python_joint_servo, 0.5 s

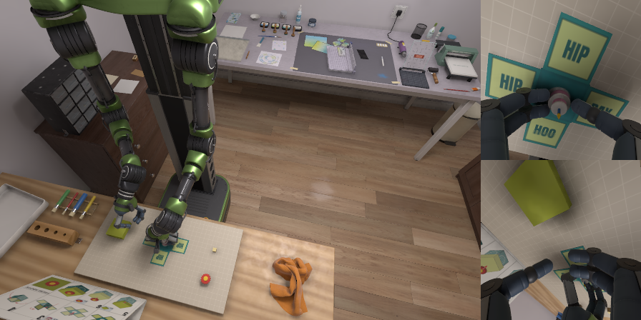R joints -39 -8 100 -50 -57 -98, 482 -11 895, 37 14 -92, -87 40 -29, 20, tips 0 -19 130, 12 18 130, -12 18 131. L joints -4 4 81 39 -74 101, 501 122 823, 0 0 -100, 25 -97 0, 27, tips 0 22 129, 12 -22 130, -12 -21 130. Torso joints 742. Base. Camera 794 527 1940, -58 -13 -81, -22 98 0
right.servo_j([-0.677, -0.136, 1.740, -0.876, -0.997, -1.708])
right.gripper.move(0.020)
right.move_thumb(0.000, -0.019, 0.130)
right.move_index(0.012, 0.018, 0.130)
right.move_middle(-0.012, 0.018, 0.131)
left.servo_j([-0.077, 0.073, 1.415, 0.683, -1.297, 1.770])
left.gripper.move(0.027)
left.move_thumb(0.000, 0.022, 0.129)
left.move_index(0.012, -0.022, 0.130)
left.move_middle(-0.012, -0.021, 0.130)
torso.move(0.742)
base.move(0.000, 0.000, 0.000)

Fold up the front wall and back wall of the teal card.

right.servo_j([-0.895, -0.016, 1.600, -0.742, -1.105, -1.985])
right.move_thumb(0.000, -0.019, 0.129)
right.move_index(0.012, 0.017, 0.129)
right.move_middle(-0.012, 0.018, 0.130)
left.servo_j([-0.035, 0.176, 1.340, 0.758, -1.433, 1.634])
left.gripper.move(0.056)
left.move_thumb(0.000, 0.037, 0.134)
left.move_index(0.012, -0.036, 0.136)
left.move_middle(-0.012, -0.036, 0.136)
